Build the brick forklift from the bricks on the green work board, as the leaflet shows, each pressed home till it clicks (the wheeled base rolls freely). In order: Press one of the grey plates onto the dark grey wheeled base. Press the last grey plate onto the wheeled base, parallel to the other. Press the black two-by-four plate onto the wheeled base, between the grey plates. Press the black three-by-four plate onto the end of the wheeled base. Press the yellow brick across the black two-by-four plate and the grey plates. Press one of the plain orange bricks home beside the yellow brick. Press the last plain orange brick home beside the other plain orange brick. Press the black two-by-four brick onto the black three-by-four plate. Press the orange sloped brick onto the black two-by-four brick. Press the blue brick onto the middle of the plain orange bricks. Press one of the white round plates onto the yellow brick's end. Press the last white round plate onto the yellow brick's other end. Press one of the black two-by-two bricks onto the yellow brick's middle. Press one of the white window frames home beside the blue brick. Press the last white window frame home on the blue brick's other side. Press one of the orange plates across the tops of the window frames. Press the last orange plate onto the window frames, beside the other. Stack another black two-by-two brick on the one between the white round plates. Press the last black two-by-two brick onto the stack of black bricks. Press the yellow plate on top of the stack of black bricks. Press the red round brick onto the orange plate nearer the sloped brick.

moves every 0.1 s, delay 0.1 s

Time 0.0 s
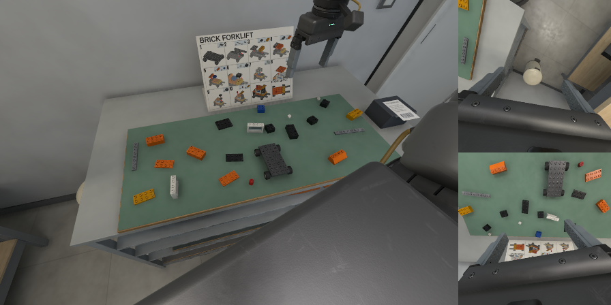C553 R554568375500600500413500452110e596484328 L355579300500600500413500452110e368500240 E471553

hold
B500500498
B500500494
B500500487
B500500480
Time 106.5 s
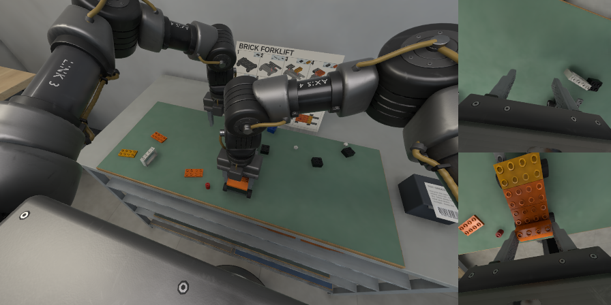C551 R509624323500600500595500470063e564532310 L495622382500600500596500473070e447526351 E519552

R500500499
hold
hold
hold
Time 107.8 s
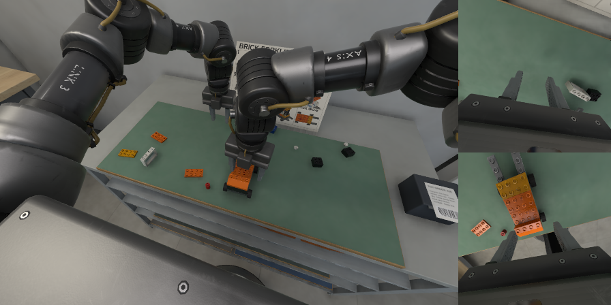C551 R521609326500600501590500457071e576518307 L492624396500600499596500473045e453532353 E519552

R561496512499511500500e550496489 L498510516e510517501
R560502513500511500500 L499507508
R560504512500511500500
R560506512500510500500
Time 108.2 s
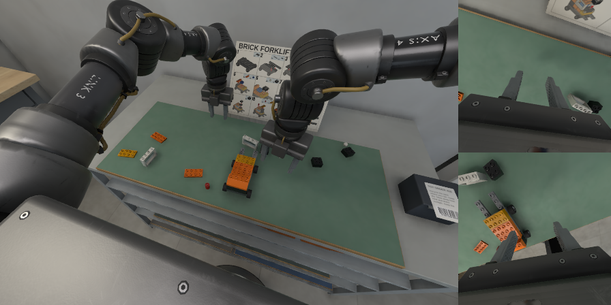C551 R544609330499600500583500444071e595518302 L491627401500600500596500474045e455537353 E519552

R560506512500510500500
R560507512500510499500
R561507513500511499500
R560507513500511499500
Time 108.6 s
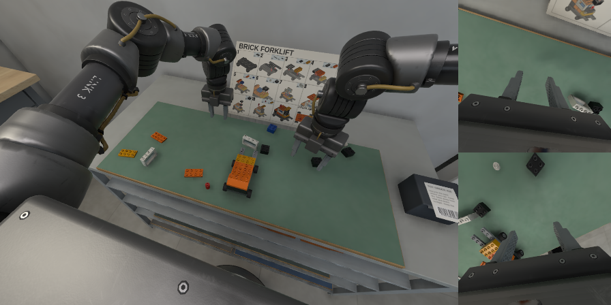C551 R567611335500600500575500434071e609521296 L491627401500600500596500474045e455537353 E519552

R560506513500511500500e528504484
R560506512500510500500
R559507512500510500500
R556511511500510499500
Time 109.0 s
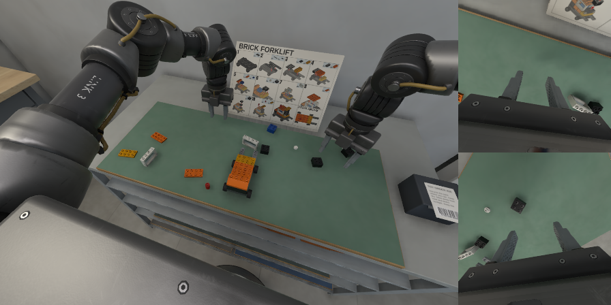C551 R590614340499600499565500424071e619523291 L491627401500600500596500474045e455537353 E519552

R549513510501510499500
R535515507501509499500
R522515505501508500500
R509510502
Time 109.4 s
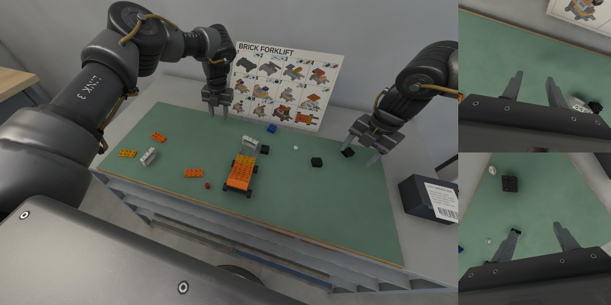C551 R604619343500600500556500417071e624528289 L491627401500600500596500474045e455537353 E519552

R503505501500502500500
R500500500
hold
hold
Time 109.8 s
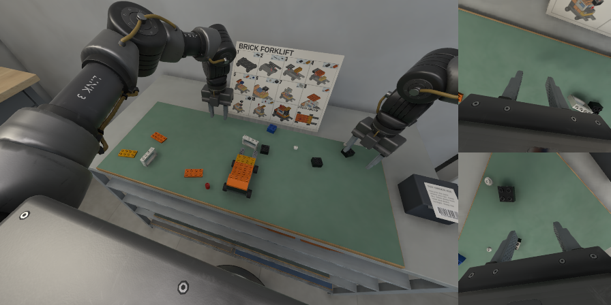C551 R606621344500600500554500416071e624529289 L491627401500600500596500474045e455537353 E519552

hold
B500500499
B500500490
B500500474
R502500499 B500500456
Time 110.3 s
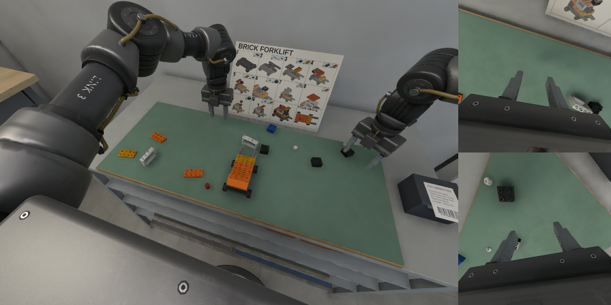C551 R606621344500600500554500416071e626529287 L491627401501600500596499474045e457537353 E519552

L504499499 B500500443
B500500435
R501500498 B500500433
B500500439
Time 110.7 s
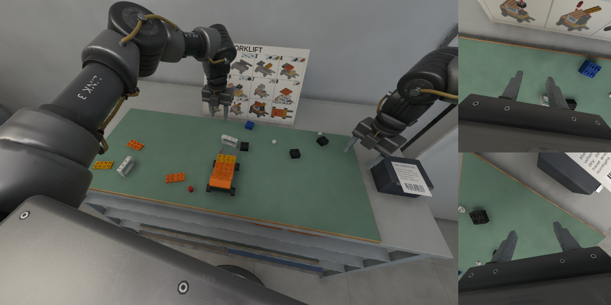C551 R606621343500600500554500416071e626529286 L491627401500600500596500473045e458537354 E519552

B500500450
R498499501 B500500467
L498500500 B500500485
R497500502 L497500500
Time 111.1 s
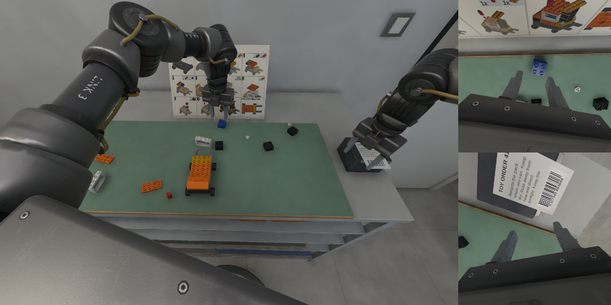C551 R606621343499600500554501416071e624529289 L491627401500600500596500474045e455537353 E519552

hold
R498499501 L498500500
hold
hold
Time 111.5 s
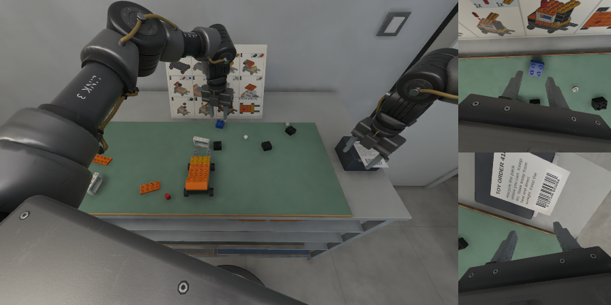C551 R606621344500600500554500416071e624529289 L491627400500600500596500474045e455537353 E519552

hold
hold
hold
L500506500
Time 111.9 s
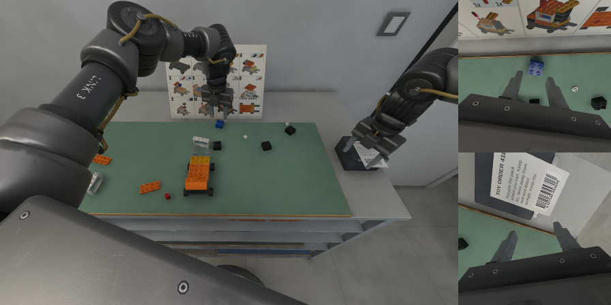C551 R606621344500600500554500416071e624529289 L491627400500600500596500474045e455537353 E519552

L501512500
L501520500500499500500
L501524501
L500523501500499500500
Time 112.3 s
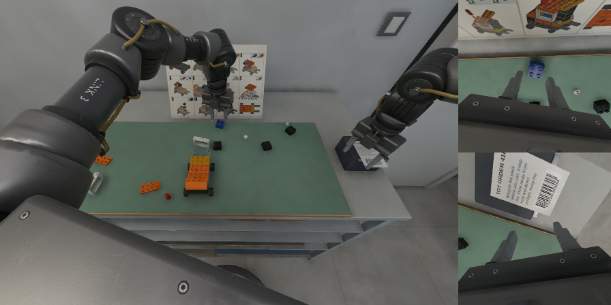C551 R606621344500600500554500416071e624529289 L491632401500600500597500474045e456541353 E519552

L500517501
L500509500
hold
hold
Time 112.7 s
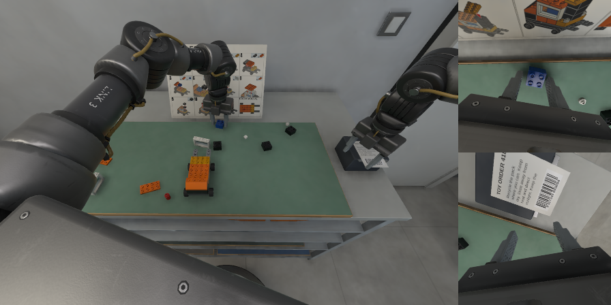C551 R606621344500600500554500416071e624529289 L491638401500600500597500475045e457545353 E519552

hold
hold
L500500500500499500460
L500500500500500500460
L500500500500500500460
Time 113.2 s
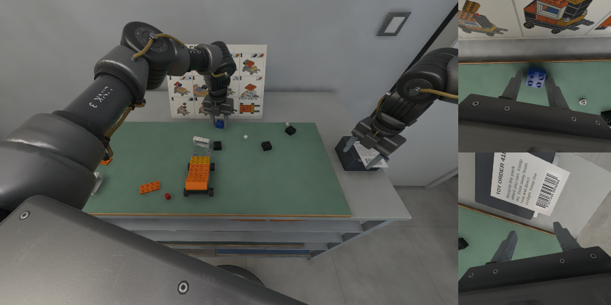C551 R606621344500600500554500416071e624529289 L491638401500600500597500475045e457545353 E519552

hold
hold
L500500499500500500463
hold
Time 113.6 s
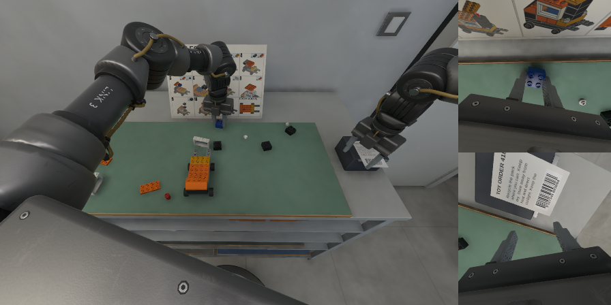C551 R606621344500600500554500416071e624529289 L491638401500600500597500475031e457545353 E519552

hold
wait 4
R508499501500500500460 L501493497
R517499503500500499460 L504485492500501500500
R531498506500500499460 L512478480500503500500
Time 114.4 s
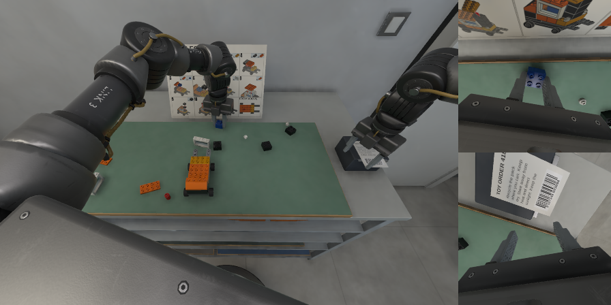C551 R608620344500600500554500416071e624529289 L491637400500600500597500475030e456543353 E519552

R542497508500500500500 L519477467500504500500
R552496509500500500468 L524478455500504500500
R556497510 L527479450499504500500
R554501510 L529480448499504500500
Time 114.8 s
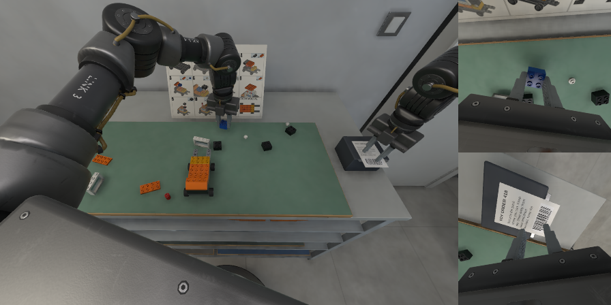C551 R624619347500600500554500416024e625531289 L499628387500600501596500470030e452535353 E519552

R549504510 L529481447499504500500
R535509508 L529482447499504500500e513483495
R522510505 L529483447499504501500e517484494
R510509502 L529483446499505501500
